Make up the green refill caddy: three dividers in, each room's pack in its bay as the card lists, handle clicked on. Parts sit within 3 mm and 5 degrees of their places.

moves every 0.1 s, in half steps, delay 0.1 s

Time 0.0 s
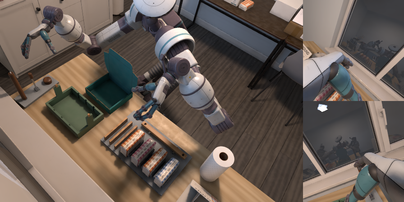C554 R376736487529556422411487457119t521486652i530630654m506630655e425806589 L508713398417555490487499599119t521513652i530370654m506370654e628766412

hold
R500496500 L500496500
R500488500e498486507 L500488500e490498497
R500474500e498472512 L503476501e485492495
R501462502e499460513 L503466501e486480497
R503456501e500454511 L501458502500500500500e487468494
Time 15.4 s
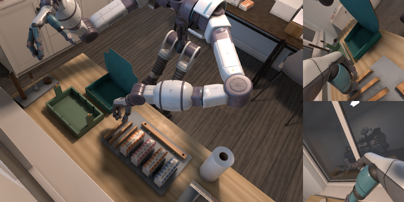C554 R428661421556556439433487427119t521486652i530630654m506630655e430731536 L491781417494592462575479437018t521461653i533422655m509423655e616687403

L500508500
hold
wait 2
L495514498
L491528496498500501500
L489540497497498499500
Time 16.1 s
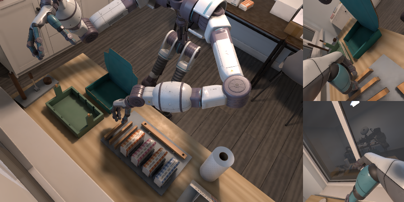C554 R428661421556556439433487427119t521486652i530630654m506630655e430731536 L490785416494593462575479437018t521461653i533422655m509423655e614690403

L489540497e479514500
L493534499e484510500
L496524500
L497514504
L494506506
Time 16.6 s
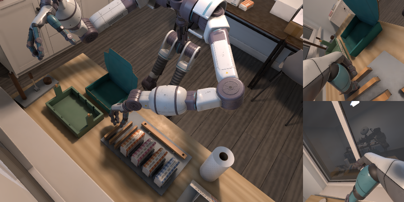C554 R428661421556556439433487427119t521486652i530630654m506630655e430731536 L488793416495592461575478438018t521461653i533422655m509423655e611693403

L492502507
L494504506
L497506502
L498510501
L500514500
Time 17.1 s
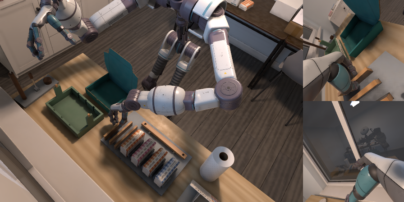C554 R428661421556556439433487427119t521486652i530630654m506630655e430731536 L487794417495592461575478438018t521461653i533422655m509423655e609694403

L502516499t500497500i500502500m500502500
L503510498i500501500m500501500
L505502497t500493498i500503499m500503499
Lt501489497i500505499m500505498
L502500499t500501500i500502500m500501500
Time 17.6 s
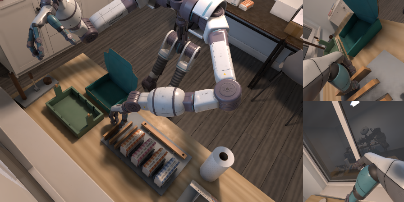C554 R428661421556556439433487427119t521486652i530630654m506630655e430731536 L487797417495592461575478438011t521457653i533425654m509425654e609695403

Li500498501
Lt500498499i500500499m500502499
Lt501490497i500504498m500505498
Lt501486496i499506498m500506497
L500498500t501489497
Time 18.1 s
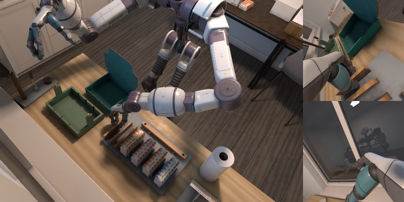C554 R428661421556556439433487427119t521486652i530630654m506630655e430731536 L487797416495592461575478438009t522456652i533426654m509426654e609695403

L497484502i499505499m499506498
L495468503
L495450503e503472498
L497440504e505466497
L497440504
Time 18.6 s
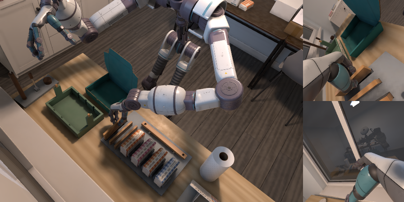C554 R428661421556556439433487427119t521486652i530630654m506630655e430731536 L487791417495592461575478438008t522454652i533426654m509427654e610693403

L499454503
L499472498
hold
hold
hold
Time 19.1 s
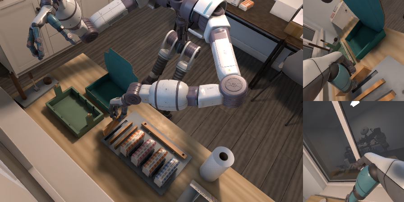C554 R428661421556556439433487427119t521486652i530630654m506630655e430731536 L486781417495592461575478438008t522455652i533426654m509427654e611688403

hold
L486482508501500502500
L472462516503500505500
L454440524505502509500
L444430527506502510500e469476499
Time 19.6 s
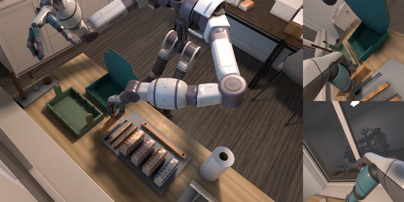C554 R428661421556556439433487427119t521486652i530630654m506630655e430731536 L482776419492593463576481437008t522455652i533426654m509427654e610687403

L434420530506502510500e462470498
L431418532506502510500e461474499
L428424535507502512500e457484501
L423430538508502514500e451488502
L415448541509502516500e443498504
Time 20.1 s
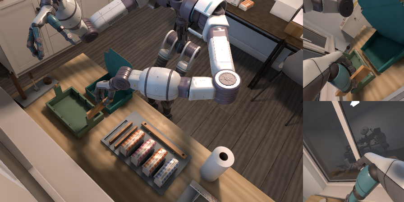C554 R428661421556556439433487427119t521486652i530630654m506630655e430731536 L464756428482593468576492435008t522455652i533426654m509427654e600681402

L408470544511502516500e437510506
L404494546510502517500e431524508
L404516546510502517500e429538512
L405534544510502517500e431548516
L410548543510502517500e433556519
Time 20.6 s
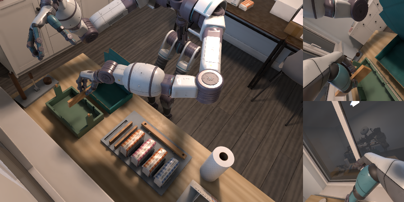C554 R428661421556556439433487427119t521486652i530630654m506630655e430731536 L437753440468592478574510434008t522455652i533426654m509427654e579687405

L416562542510502517500e437564522
L420566538507502517500e441566526
L427570534506502515500e445568528
L437572531505502513500e452566529
L459566521503502510500e469556522
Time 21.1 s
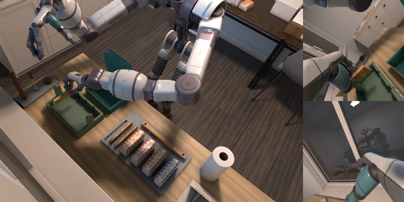C554 R428661421556556439433487427119t521486652i530630654m506630655e430731536 L418768449458589485572522434008t522455652i533426654m509427654e566700410

L483552510e487538514
L498530501500500504500e499520507
hold
hold
hold
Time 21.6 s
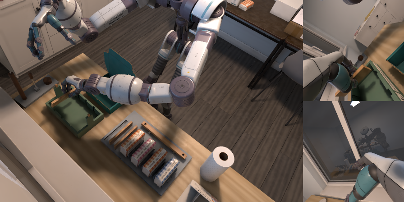C554 R428661421556556439433487427119t521486652i530630654m506630655e430731536 L414777451454588486570526434008t522455652i533426654m509427654e562708414

hold
hold
L500500500
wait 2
L500506500
L503512501502502499500
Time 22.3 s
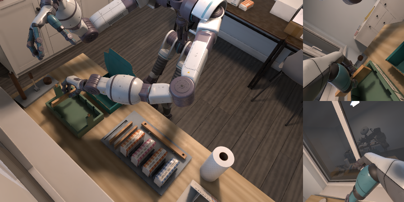C554 R428661421556556439433487427119t521486652i530630654m506630655e430731536 L414777451454588486570526434008t522455652i533426654m509427654e561708414

L503516501503502501500t500490497i499506498m500506497
L502514499
L502512499
L503510501500502500500
L501512502
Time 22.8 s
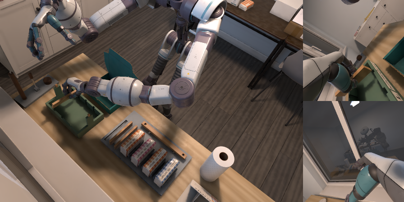C554 R428661421556556439433487427119t521486652i530630654m506630655e430731536 L414781451454588487570527434008t522455652i533427654m509427654e562711414

L501514502498500501500
hold
L502502499
L503500501
L504502503503500498500
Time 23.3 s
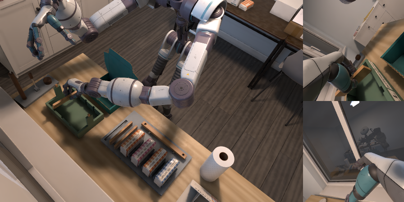C554 R428661421556556439433487427119t521486652i530630654m506630655e430731536 L415783451453588487569527433008t522455652i533427654m509427654e562713415

L501504502506500494500
L496506497510500492500
L495506498510500492500
L497504499506500494500e493504504
L500502500503500496500e496498500
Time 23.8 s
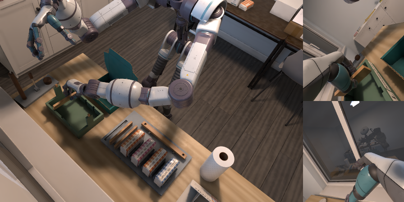C554 R428661421556556439433487427119t521486652i530630654m506630655e430731536 L414785451458590492571528435008t521455652i533427654m509427654e561715416

L503500498e499496498
L503500498498500497500e496490497
L502498499494500494500e487476498
L496500505489500488500e469458501
L492500507481500483500
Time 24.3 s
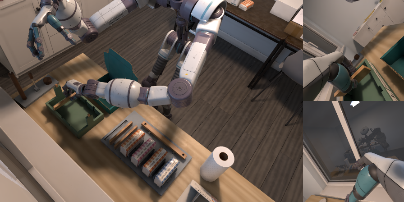C554 R428661421556556439433487427119t521486652i530630654m506630655e430731536 L415785451461592491572525435008t521455652i533427654m509427653e560713415

L489504509479500479500
L489508509481500478500
L491512505486500483500
L495512503489500488500
L498508501
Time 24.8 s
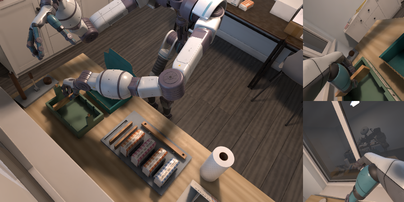C554 R428661421556556439433487427119t521486652i530630654m506630655e430731536 L413787452476595477574502432008t522455652i533427654m509427653e546701419

hold
hold
hold
L500500500
hold
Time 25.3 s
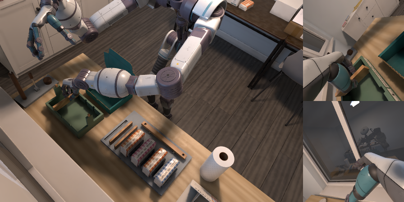C554 R428661421556556439433487427119t521486652i530630654m506630655e430731536 L413788453478594476574500432008t522455652i533427654m509427653e545701419

hold
L498508501494500494500
L497516502491500489500
L497524504e476494514
L498526501496500497500
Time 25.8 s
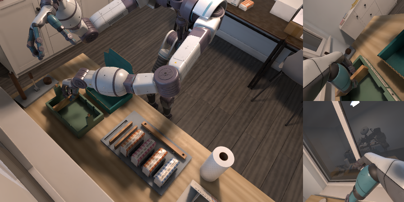C554 R428661421556556439433487427119t521486652i530630654m506630655e430731536 L412790453482595473573494432008t522455652i533427654m509427653e543700421

L500526500
L501522502
L500516500
L500510500t500492498i500504499m500503499
L500506500t500497500i500502500m500501500
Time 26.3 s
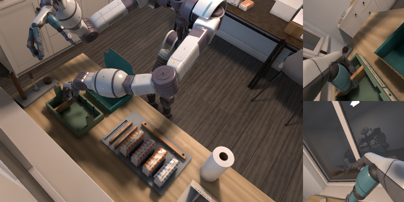C554 R428661421556556439433487427119t521486652i530630654m506630655e430731536 L412796453483594472573493433008t522455652i533427654m509427653e541702423

Lt500501500i500499500m500499500
hold
Lt500501499
Li500499500m500499500
Lt500503500i500497500m500497500
Li500496500m500496500
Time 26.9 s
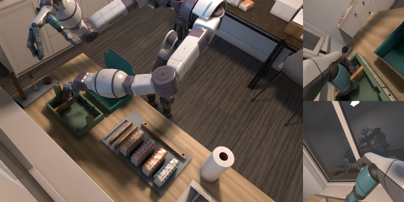C554 R428661421556556439433487427119t521486652i530630654m506630655e430731536 L412796453483594472573493433011t522457652i533425654m509426654e541703423

Lt500502500i500498500
Li500501500m500497500
L498496501m500497500
L499482503
L499466503
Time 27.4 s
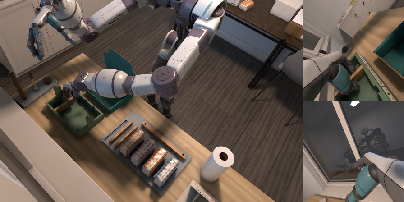C554 R428661421556556439433487427119t521486652i530630654m506630655e430731536 L413796453483594472573493432016t521459652i533423654m509423653e541703422

L498458501
L497462499e499474494
L499478498
L499492498m500499501
hold
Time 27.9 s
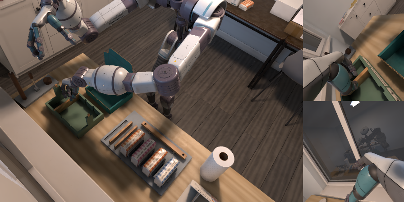C554 R428661421556556439433487427119t521486652i530630654m506630655e430731536 L412788453482594472573493432016t521459652i533423654m509422653e542698421

Lm500501500
hold
hold
L510486494t500502501i500499501m500499501
L526474485499500498500t500498500i500501500m499500500
L550466470496500497500t501493498i500503499m500503499
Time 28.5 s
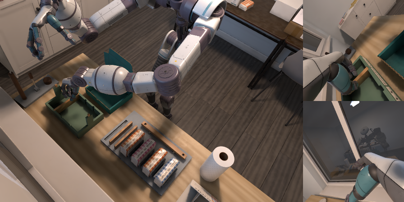C554 R428661421556556439433487427119t521486652i530630654m506630655e430731536 L414786452483594471573493432018t521460653i533423655m509422654e542698420

L572470460496500497500t500501501i501500500m500501501e562464463
L586476450496498497500t500504501i500499500m500500501e575464458
L593484448495498496500i500498501m500499501e583470460
L595496449497498495500e585482464
L593496448497498495500e585482468
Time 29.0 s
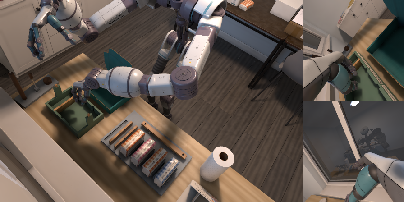C554 R428661421556556439433487427119t521486652i530630654m506630655e430731536 L434780441485593467574489433018t522461653i533423655m509423655e559690411

L595500449499498494500e587486472
L596502451499498494500e585486476
L594500450497498495500e587486479
L594502450497498495500e587488484
L593504448497498495500e589490487
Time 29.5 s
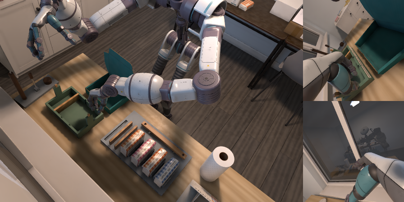C554 R428661421556556439433487427119t521486652i530630654m506630655e430731536 L459780428488593465574485435018t521461653i533423655m509423655e582686404

L593504448497498495500e588490490
L595508449497498495500e588492494
L594508450497498495500e586492498
L590508452497498495500e581492501
L583510456e573494503
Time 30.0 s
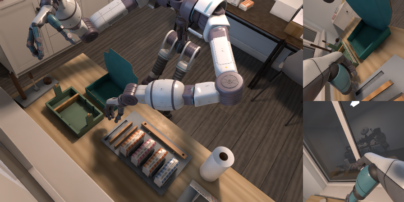C554 R428660421556556439433486427119t521486652i530630654m506630655e430731536 L483781415492592462575480437018t521461653i533423655m509423655e606683402

L566506466500498496500e558500505
L545504475e541498504
L524504489e520500503
L507502496499500498500
L498500501
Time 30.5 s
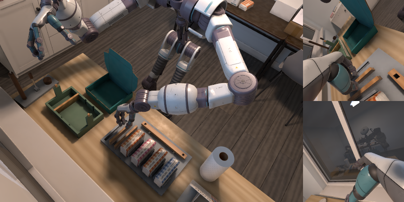C554 R428661421556556439433487427119t521486652i530630654m506630655e430731536 L496783409494592461575478437018t521462653i533423655m509423655e620683403

hold
hold
hold
L496514497500498500500
L493530495
L493540495
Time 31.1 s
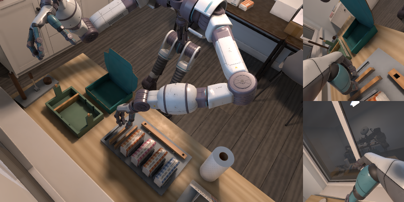C554 R428661421556556439433487427119t521486652i530630654m506630655e430731536 L496784409495592461575478438018t521462653i533423655m509423655e619683403

L492540493500498500500
L496534497
L497524499
L496514505
L492508507
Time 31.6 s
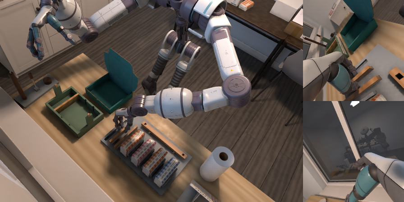C554 R428661421556556439433487427119t521486652i530630654m506630655e430731536 L495793408496592461576478439018t521462653i533423655m509423655e616688403

L492502507
L495500503
L497506504e495496498
L501510502
L502514499
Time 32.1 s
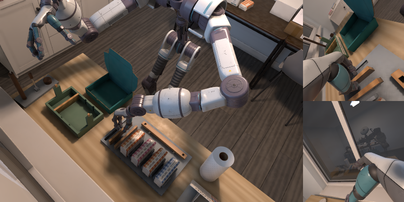C554 R428661421556556439433487427119t521486652i530630654m506630655e430731536 L493794409496592461576478439019t521462653i533423655m509423655e613688403

L502516499t500498500i500503500m500502500
L503512498i500502500m500501500
L504504495t500493499i500504499m500503499
Lt500498500i500501500m500502500
Lt500496499i500503499m500502499
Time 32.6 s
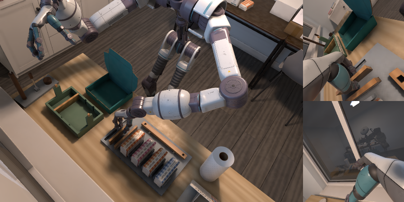C554 R428661421556556439433487427119t521486652i530630654m506630655e430731536 L494797408496592461576478439014t522459653i533425655m509424654e614690403

Lt501493498i499505499m500504499
Lt501488496i499507498m500505498
hold
L498492501t501489497i499507498m499505498
L497476504
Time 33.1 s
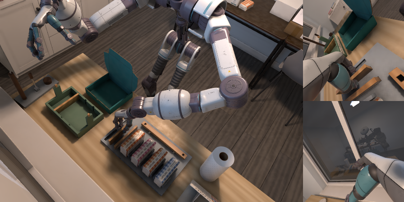C554 R428661421556556439433487427119t521486652i530630654m506630655e430731536 L494797408496592461576478439008t522455652i533427654m509427654e614690403

L496458505
L496444505m500506498
L497440504e509468500
L498444501e504470500
L498462501e504480500
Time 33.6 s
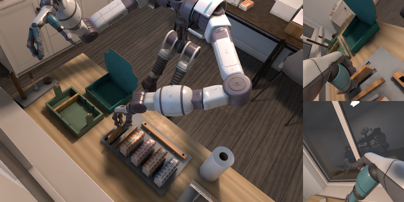C554 R428661421556556439433487427119t521486652i530630654m506630655e430731536 L493785409495592461576478439008t522455652i533428655m509427654e616683403

hold
L499496498
hold
hold
hold
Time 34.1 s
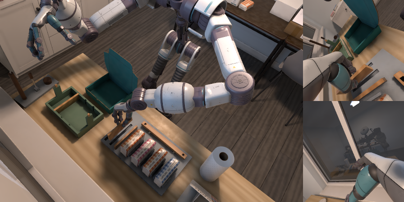C554 R428661421556556439433487427119t521486652i530630654m506630655e430731536 L493781409495592461576478439008t522455652i533428655m509427654e616682403

L486484508501500502500
L469464515503500505500
L451440523505500509500
L440428529506500510500e471478498
L432420533507502512500e467474498
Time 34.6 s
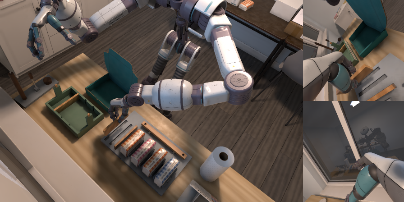C554 R428661421556556439433487427119t521486652i530630654m506630655e430731536 L485773413492593464577483438008t522455652i533428655m509427654e614681403

L426422536510502513500e461478499
L418432539511500515500e456488499
L412446540510500517500e447496500
L407470543510502517500e436510501
L401492544511502519500e433524503
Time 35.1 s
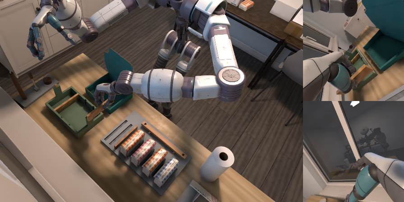C554 R428661421556556439433487427119t521486652i530630654m506630655e430731536 L464755423479593471577497437008t522455652i533428655m509427654e603677402

L401518544511500519500e428538506
L404538542509500520500e430548509
L409552542508502518500e433556512
L414562539508502518500e434564516
L422570537507500517500e437568519
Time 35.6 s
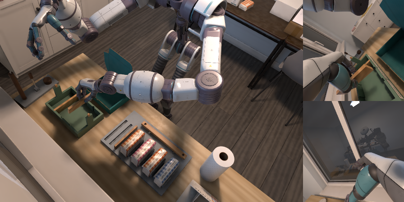C554 R428661421556556439433487427119t521486652i530630654m506630655e430731536 L436764435464591480576516437008t522455652i533428655m509427654e580689405

L431570532506500515500e447566520
L456564520504500511500e464556518
L482554508e484540511
L498530501
L503514501
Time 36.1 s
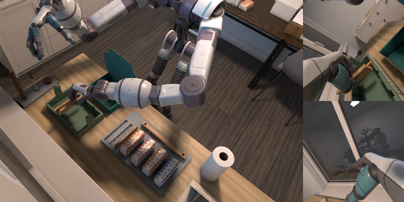C554 R428661421556556439433487427119t521486652i530630654m506630655e430731536 L426778439458589483574524437008t522455652i533428655m509427654e572701409

hold
hold
hold
L500510500499500503500
L502518499
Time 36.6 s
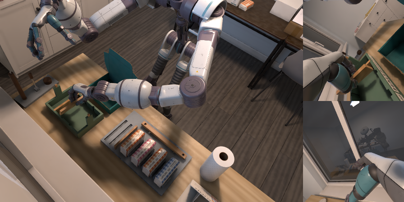C554 R428661421556556439433487427119t521486652i530630654m506630655e430731536 L426779439457589483574524437008t522455652i533428655m509427654e572701409

L502518499499502503500
L499510498
L500510500
L501512502
L501510502498500501500
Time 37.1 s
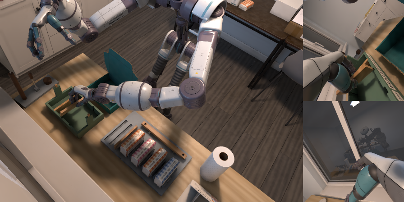C554 R428661421556556439433487427119t521486652i530630654m506630655e430731536 L426782439455588483573525437008t522455652i533428655m509427654e572704409

hold
L503502501500500500500
L504502503503498498500
L500504500506498494500
L497506499508500493500e490504503
